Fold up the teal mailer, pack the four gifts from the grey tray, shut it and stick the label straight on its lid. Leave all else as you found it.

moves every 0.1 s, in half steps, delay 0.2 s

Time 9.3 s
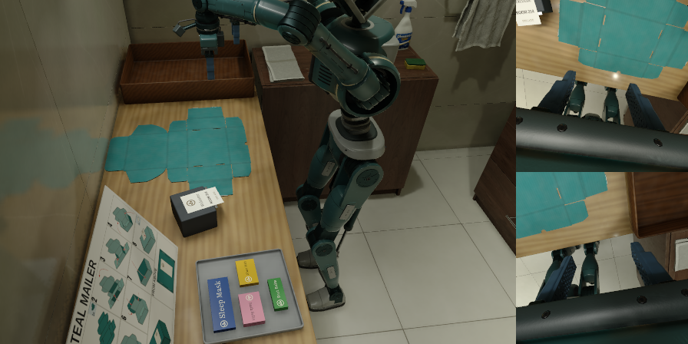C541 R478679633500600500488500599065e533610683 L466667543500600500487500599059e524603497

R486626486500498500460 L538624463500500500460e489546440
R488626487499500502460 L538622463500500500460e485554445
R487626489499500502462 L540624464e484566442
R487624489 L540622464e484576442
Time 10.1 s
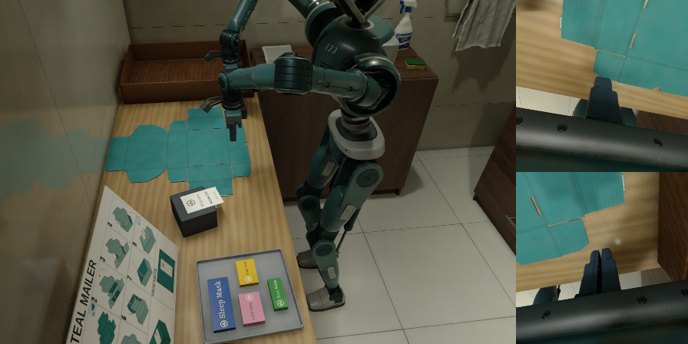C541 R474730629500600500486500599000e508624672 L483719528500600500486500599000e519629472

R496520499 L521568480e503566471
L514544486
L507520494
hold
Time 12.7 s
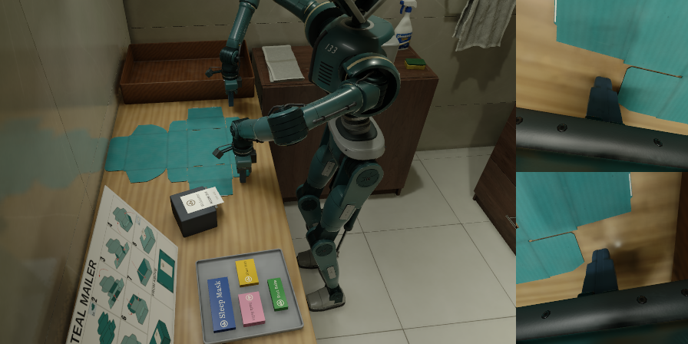C541 R474738631500600500486500599000e508628674 L489750521500600500486500599000e518654466

R512396520
R511412517
R508434512
R504464506
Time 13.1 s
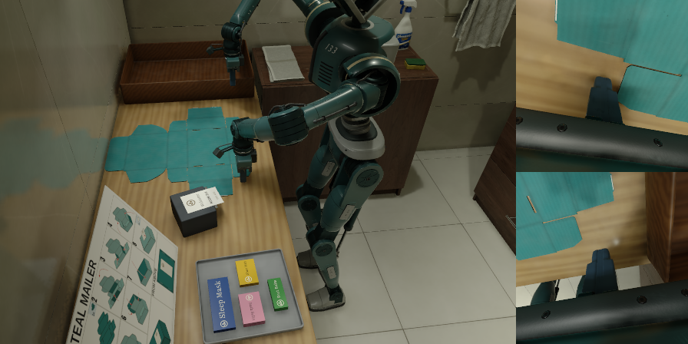C541 R476718634499600500486500599000e518621680 L489750521500600500486500599000e518653466

hold
hold
hold
hold
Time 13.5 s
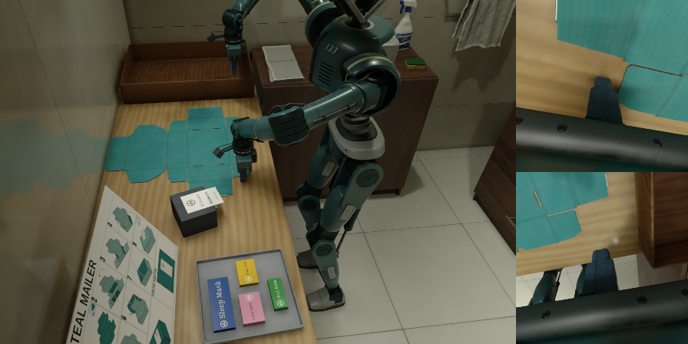C541 R477709635500600500486500599000e524619683 L489750521500600500486500599000e518653466

R501500503
R499498508500502500500
R499496514500504500500
R498494523501506503500
R497492529501508503500e521496512
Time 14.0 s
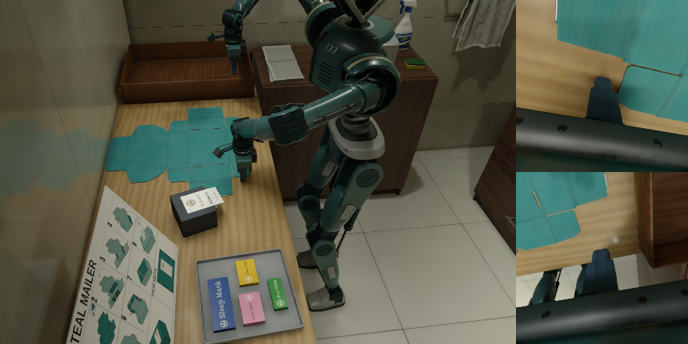C541 R477709636500600500487500599000e524619683 L489750521500600500486500599000e518653466

R498490533501512503500e525496514
R499488540501514503500e529498518
R501488546500514504500e534502522
R503488548500516504500e538504524
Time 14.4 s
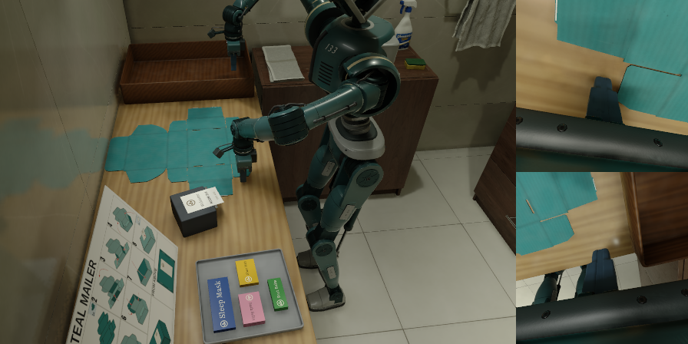C541 R476707642498600501493499600000e528619686 L489750521500600500486500599000e518653466

R506490552500518504500e540508524 L500500500
R507492552499518504500e542512525
R510496551497518503500e544516526
R513500548496518500500
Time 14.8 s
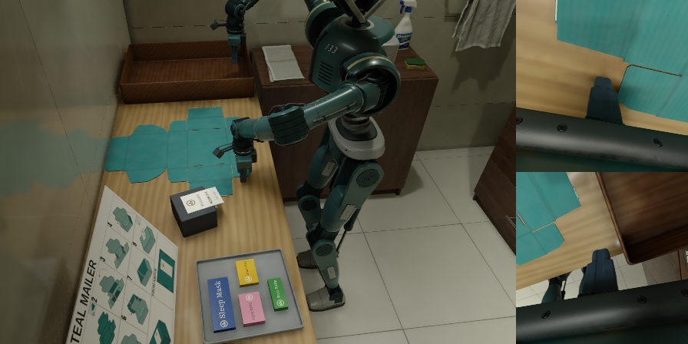C541 R477705652495600501505499600000e536620691 L489750521500600500486500599000e518653466

R515502544496518500500
R517506539493518502500
R518512531491518501500e541542527
R517518522489516500500e534548524
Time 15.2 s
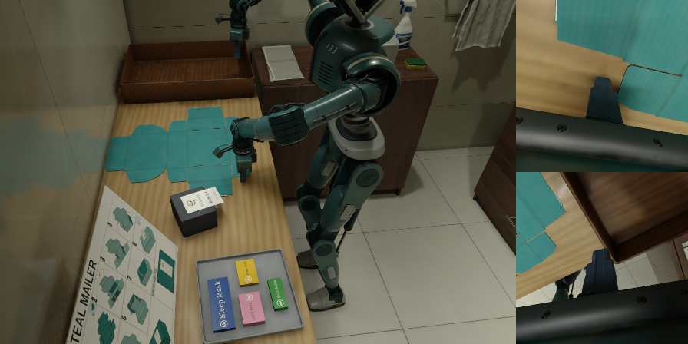C541 R479704662494600498518503598000e545624697 L489750521500600500486500599000e518653466

R515524512488512497500e528550522
R514526501488510497500e521556519
R512528492486508497500e515560517
R507528481486504497500e506560513
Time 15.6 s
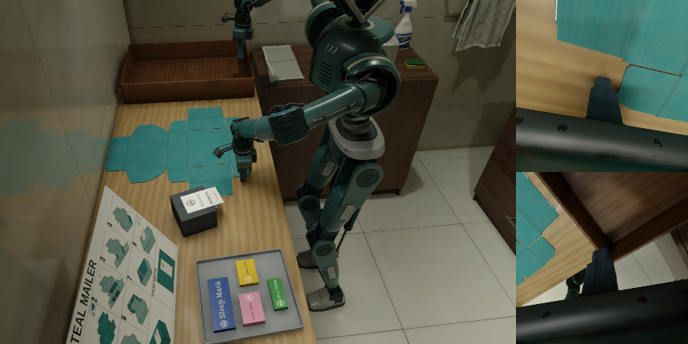C541 R483709667494599490529511595000e554637703 L489750521500600500486500599000e518653466

R503528471486500497500e496562509
R500528461487496495500e487560506
R496524455489494496500e478554502
R496522451491492496500
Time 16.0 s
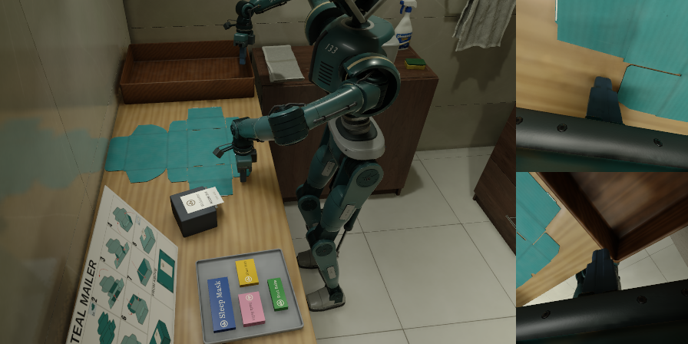C541 R485714663495598481532519593000e554646705 L489750521500600500486500599000e518653466

R491516445493488497500
R490514444494486498500
R488510444496484499500e456540487
R487504445500482500500e450514485
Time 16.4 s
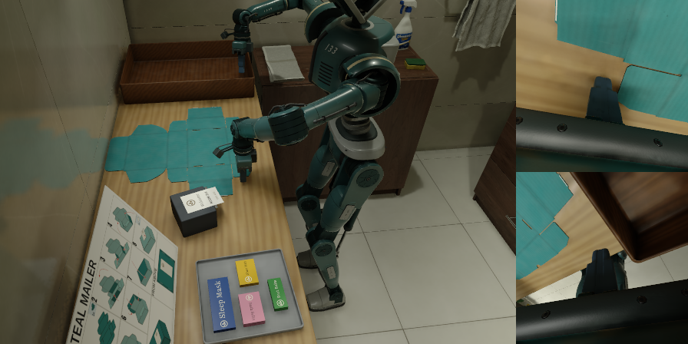C541 R483719651500596474526525593000e547661704 L489750521500600500486500599000e518654466

R486498447504482501500e446498483
R487496452506482502500e449496482
R487494456506482500500e448494480
R489494461508482501500e450492478
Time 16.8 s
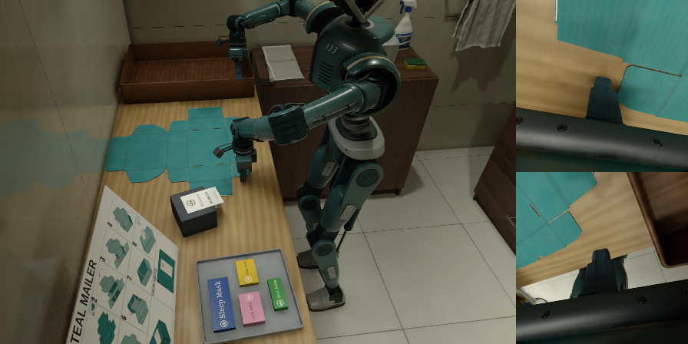C541 R481720640503597475514525596000e536663700 L489750521500600500486500599000e518653466

R489492468510484502500e458492481
R489488474511484504500e461486480
R487488478513486505500e462478481
R488488482513488505500e468478483
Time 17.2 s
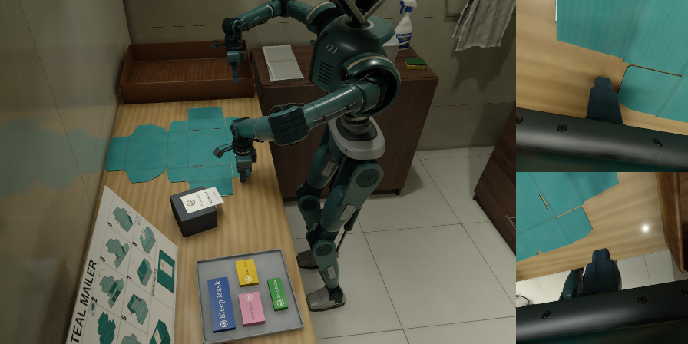C541 R479718633505598480503520598000e529661697 L489750521500600500486500599000e518653466

R488488487511490504500e471480482
R490488492511490504500e475480486
R491488494511492504500e478478485 Le499500502
R493490497511494504500e484480487
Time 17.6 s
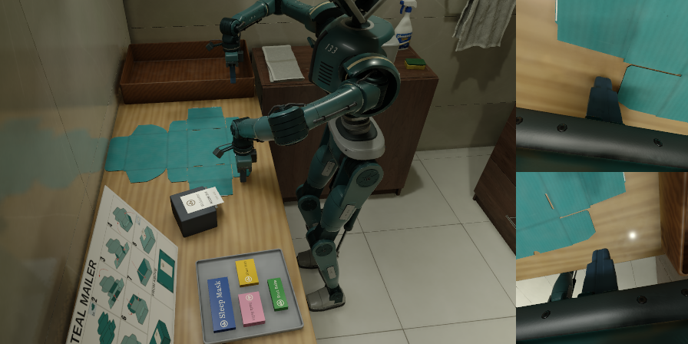C541 R476716629503600491493510599000e520656692 L489750521500600500486500599000e518653466

R493490497509494504500e485480488
R494492498506496502500e490484492
R496494499504498501500
R497498501504498501500
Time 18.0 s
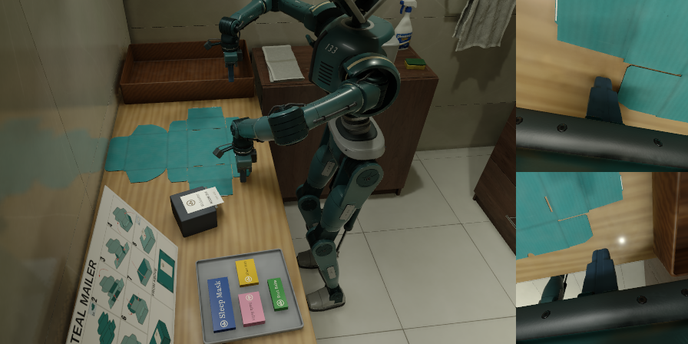C541 R474714628500600498487502599000e517652690 L489750521500600500486500599000e518654466

hold
hold
R500532500
R499568497
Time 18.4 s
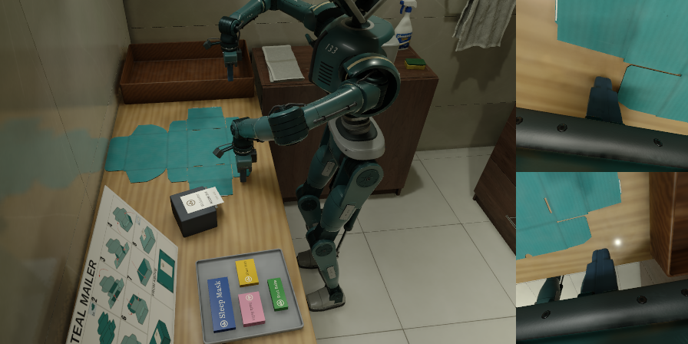C541 R474713629500600500486500599000e517652690 L489750521500600500486500599000e518653466

R499600497
R498612499
R500606500
R499588497500500500500e484524485
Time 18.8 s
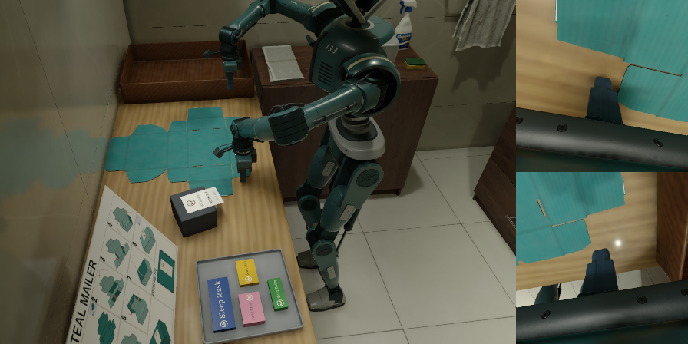C541 R474728628500600500486500599000e515658688 L489750521500600500486500599000e518653466

R499564497
R498548499
R500540500
R500538500
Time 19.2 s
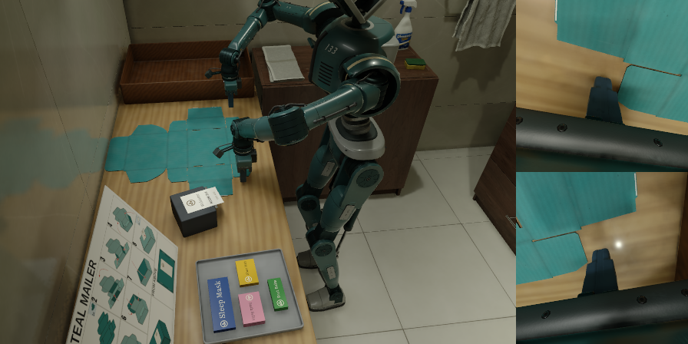C541 R473745628500600500486500599000e512663685 L489750521500600500486500599000e518654466

R500528500
R500518500
R500510500
hold
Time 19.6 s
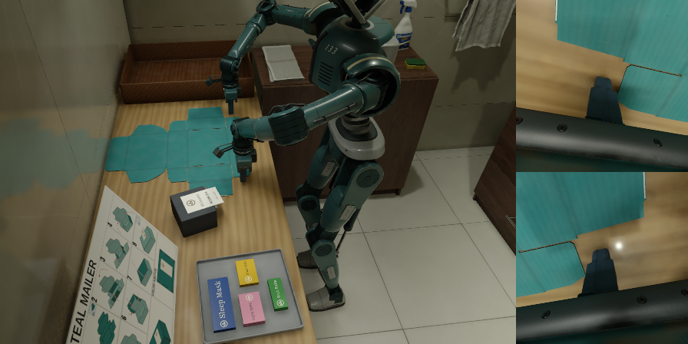C541 R473752628500600500486500599000e511665684 L489750521500600500486500599000e518654466

hold
R501504492 L497506507
R503500486 L496510516
R504500478498500499500 L496508520
